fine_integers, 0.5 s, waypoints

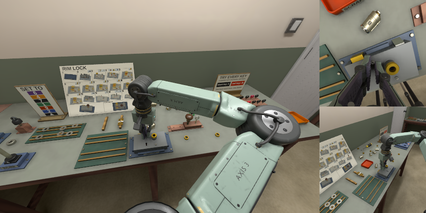R 595 -8 54, 0 0 -100, -39 -92 0, 8. Base. Camera 241 -14 490, 78 -13 -61, -16 -99 0
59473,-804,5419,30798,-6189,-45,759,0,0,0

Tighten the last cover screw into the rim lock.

59663,-583,5413,28746,-12708,-46,8,2,-13,3
